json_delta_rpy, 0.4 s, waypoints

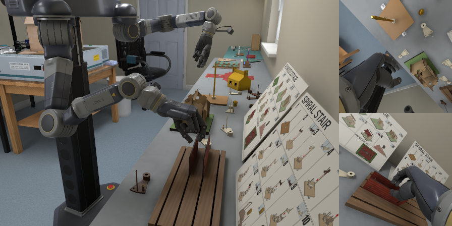R 591 -215 103, 36 7 -93, 91 18 37, 15, tips 15 32 125, 24 62 125, 6 62 125, -10 40 66, -21 39 59. L 427 319 237, -1 -85 -53, 26 -52 82, 21, tips 15 -29 125, 23 -65 125, 6 -65 125, -10 -40 66, -21 -39 60. Base. Camera 817 -878 438, -40 85 -35, 91 42 0

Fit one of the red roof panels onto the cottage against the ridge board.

{"right": {"position": {"x": -0.3, "y": -0.2, "z": -27.8}, "rotation": {"roll": -0.1, "pitch": -0.2, "yaw": 0.2}, "thumb": {"thumb_x": 0.0, "thumb_y": 0.1, "thumb_z": 0.0}, "index": {"index_x": 0.3, "index_y": -0.2, "index_z": 0.8}, "middle": {"middle_x": 0.0, "middle_y": -0.1, "middle_z": 0.0}, "ring": {"ring_x": 0.1, "ring_y": -0.3, "ring_z": -0.5}, "little": {"little_x": 0.2, "little_y": 0.0, "little_z": 0.0}}, "left": {"position": {"x": 0.0, "y": -0.1, "z": 0.0}, "thumb": {"thumb_x": 0.1, "thumb_y": 0.2, "thumb_z": 0.0}, "index": {"index_x": 0.0, "index_y": -0.1, "index_z": 0.0}, "middle": {"middle_x": 0.0, "middle_y": 0.3, "middle_z": -0.1}, "ring": {"ring_x": 0.0, "ring_y": -0.1, "ring_z": 0.1}, "little": {"little_x": 0.3, "little_y": 0.0, "little_z": 0.1}}}
